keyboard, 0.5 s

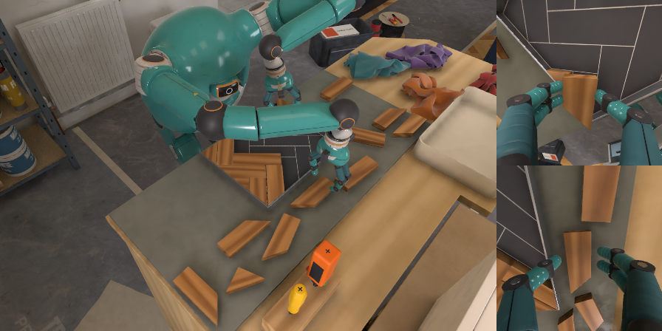R 226 767 622, 0 100 0, 71 0 -71, 53, tips 0 -36 145, 12 34 147, -12 34 147. L 131 767 924, 25 97 0, -97 25 -1, 44, tips 0 31 145, 12 -30 147, -12 -30 146. Base. Camera 841, 1 76 66, 100 -1 0

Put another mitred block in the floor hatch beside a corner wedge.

R> f4 w1 x1 L> a1 f3 s3 x15
